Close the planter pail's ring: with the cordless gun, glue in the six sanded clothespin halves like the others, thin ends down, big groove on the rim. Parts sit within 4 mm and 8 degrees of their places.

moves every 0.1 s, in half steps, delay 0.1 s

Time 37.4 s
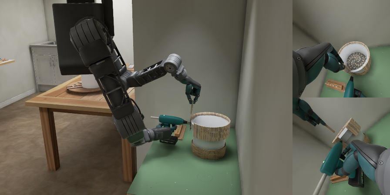C518 R525653586536509593593500463035t515514624i514584626m506545563r490543556e480599480 L554614578499600499404499473000t515461624i516446625m507456563r490458556e466599627

R500500500
R500502500t504527494i503473496
R500504502i503474496m500500499
R500504502
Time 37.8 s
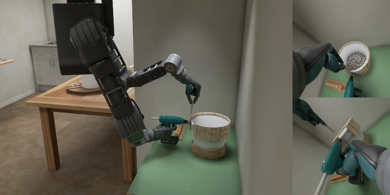C518 R525653586536509593593500463031t515518624i514582625m506545563r490543556e480599480 L554614578499600499404499473000t515461624i516446625m507456563r490458556e466599627

R500504500
R500506500
R502506500 Lt503486495i502513495m500499499r500499500
R502506500
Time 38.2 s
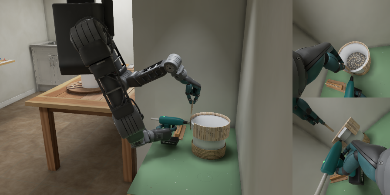C518 R525654586536508593593500463031t514518624i514582625m506545563r490543556e479599481 L554614578499600499404499473000t515461624i516446625m507456563r490458556e466599627

R502506500
R500504500
hold
hold
